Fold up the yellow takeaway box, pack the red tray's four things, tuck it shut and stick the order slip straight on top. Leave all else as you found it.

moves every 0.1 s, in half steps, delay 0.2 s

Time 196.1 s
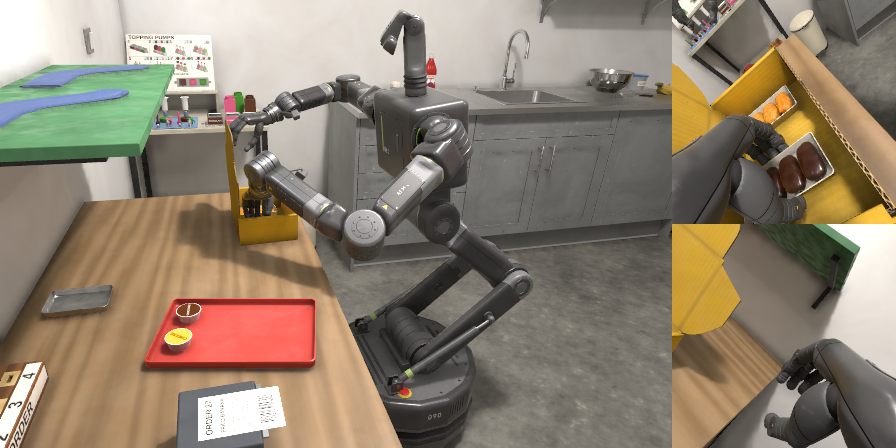C524 R420606640458585468433447448036t515521624i521572625m504573625r487573621l472575609e510572725 L451639555499600500530500405051t515486624i521420626m504420625r488420622l472424609e518616494

hold
Lt500497500i500502500
Lt500499500i500501500m500501500r500501500
Lt500501500i500499500m500499500r500499500l500499500
Lt500502500i500498500m500498500r500498500l500498500
Lt500502500i500497500m500497500r500497500l500497500
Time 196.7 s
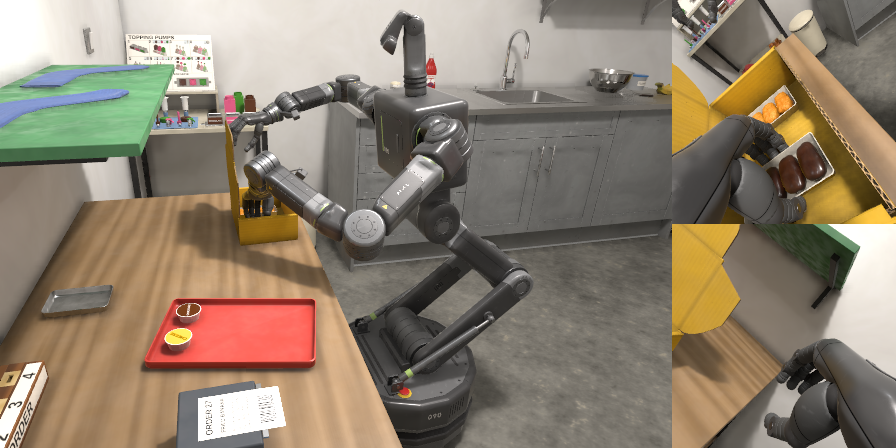C524 R420606640458585468433447448036t515521624i521572625m504573625r487573621l472575609e510572725 L451639556500600499530500405052t515487624i521420626m504420625r488420622l472424609e518615494

Lt500503500i500497500m500496500r500496500l500496500
Lt500505500i500495500m500495500r500495500l500490500
Lr500496500l501493500
Ll501496500
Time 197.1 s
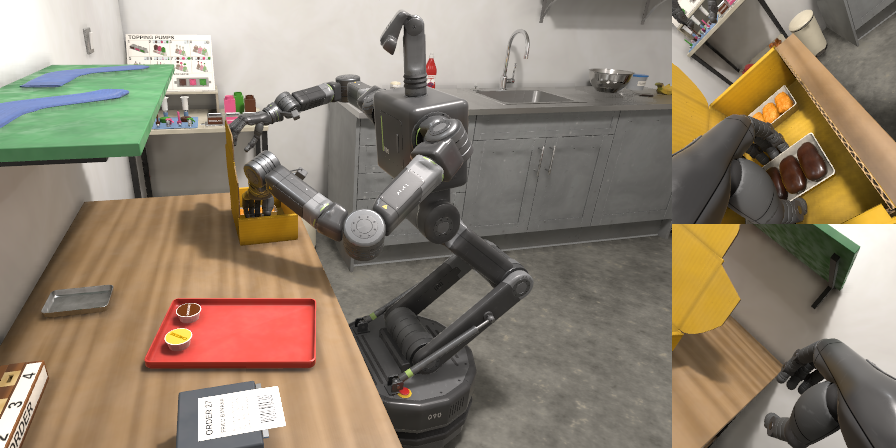C524 R420606640458585468433447448036t515521624i521572625m504573625r487573621l472575609e509572725 L451639556500600499530500405058t515489624i521417626m504416625r488416622l472419609e518615494

Ll500498500
L502496502493502497500
L501492506480502492500
L500488508467500489500
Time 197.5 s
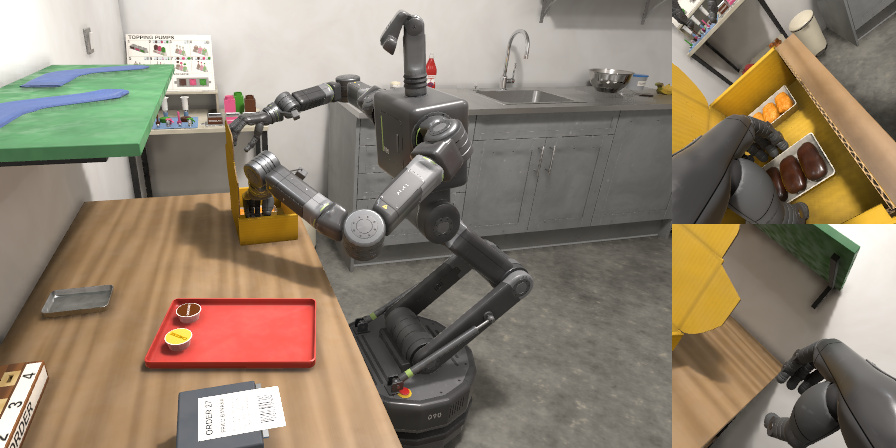C524 R420606640458585468433447448036t515521624i521572625m504573625r487573621l472575609e509572725 L451639555500600499530499405064t515493624i521414626m503413625r488413622l472412609e517615494

L498486509460500488500
L500486508460500488500
L500486508462500488500
L501488506469500491500
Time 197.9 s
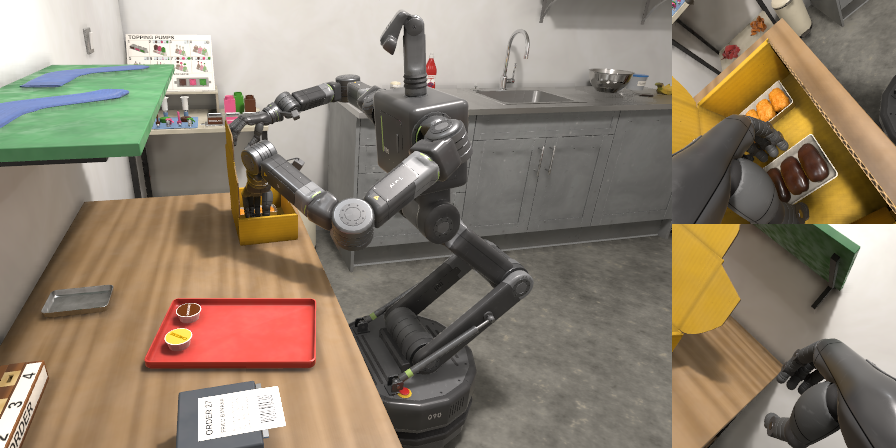C524 R420606640458585468433447448036t515521624i521572625m504573625r487573621l472575609e509572725 L451637556507597477528476407065t515493624i521414626m503413625r488413622l472411609e508607499

hold
hold
hold
L503498495t500497500i500502500m501503500r500503500l500501500
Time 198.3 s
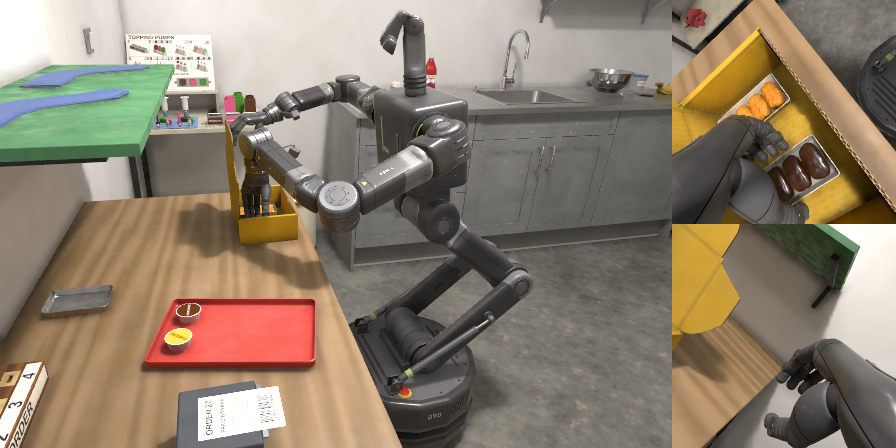C524 R420606640458585468433447448036t515521624i521572625m504573625r487573621l472575609e509572725 L451635557512591461527459413065t515493624i521414626m503413625r488413622l472411609e503603504

L505500493500500500500t500491500i500507500m501508500r500508500l500506500
L506500488t500488500i500511500m500512500r500511500l500510500
L506500488t500499500i500499500m500499500r500504500l500505499
L505500487t500495500i500502500m500501500r500504500l500505499
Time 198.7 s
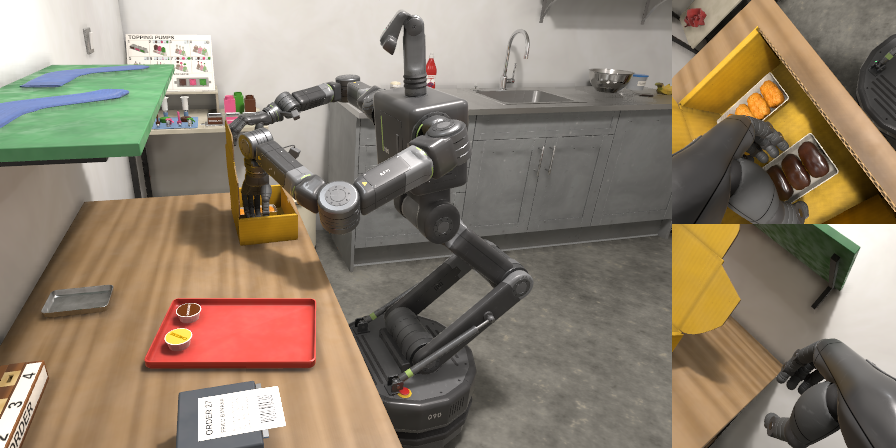C524 R420606640458585468433447448036t515521624i521572625m504573625r487573621l472575609e509572725 L452635556512591461527459413055t515488624i521418626m504418625r488418622l472416610e504603503

L506500488t500494499i500502499m500501499r500503500l500503500
L506502488
L506502488i500503500m500503500
L506500488t500498500i500502500m500502500
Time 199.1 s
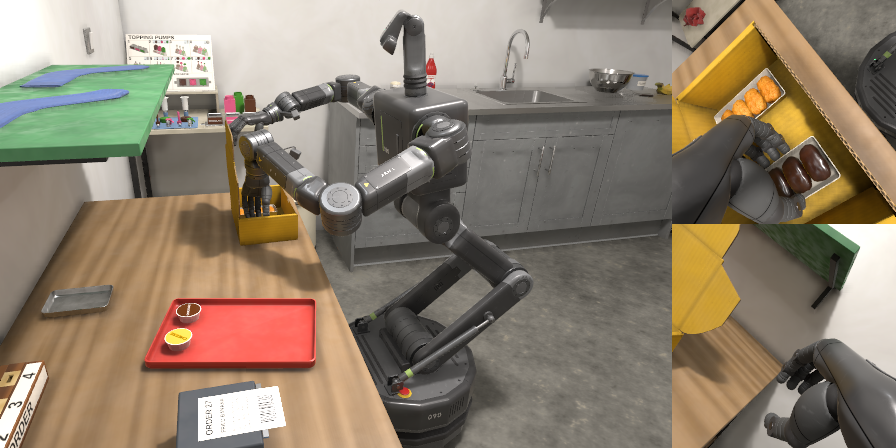C524 R420606640458585468433447448036t515521624i521572625m504573625r487573621l472575609e509572725 L452636554512591461527459413044t515481624i521422625m504422625r488424622l472423609e505604501

L506500488t500498500i500502500m500502500
Lt500498500i500503500m500502500
Lt500498500m500502500
L503498497t500504501i500501501m500501501
